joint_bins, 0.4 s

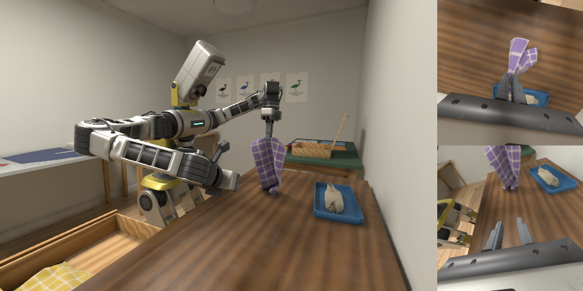R joints 88 80 -99 92 -26 73 -94, 405 -284 975, 1 89 -45, 100 -1 0, 30. L joints 115 30 -94 96 115 -90 64, 424 76 1079, 0 -12 -99, 5 99 -12, 7. Torso joints 378. Base. Camera 666 -860 1203, -46 87 -17, 89 46 0

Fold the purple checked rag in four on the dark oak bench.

128 128 128 128 128 128 128 69 114 111 129 127 120 150 141 11 128 128 128 128
